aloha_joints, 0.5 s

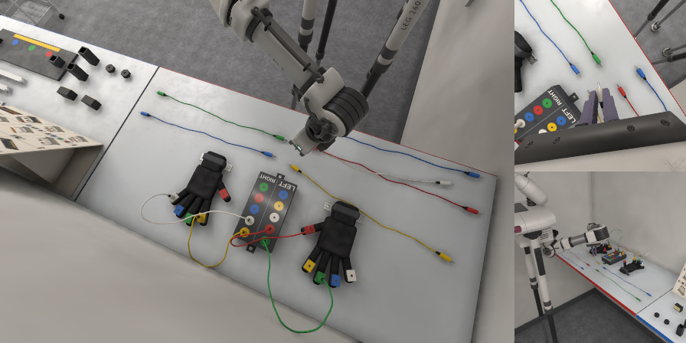R joints 44 109 -98 122 103 -90 2, 613 56 960, -8 -27 -96, -96 29 0, 11. Torso joints 675. Base. Camera 873 119 1534, -21 -21 -95, -50 86 -7
[0.766, 1.908, -1.707, 2.136, 1.805, -1.563, 0.032, 0.10, 0.675, 0.000, 0.000, 0.000]

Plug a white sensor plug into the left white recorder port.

[0.888, 1.825, -1.624, 2.021, 1.772, -1.380, 0.048, 0.00, 0.675, 0.000, 0.000, 0.000]
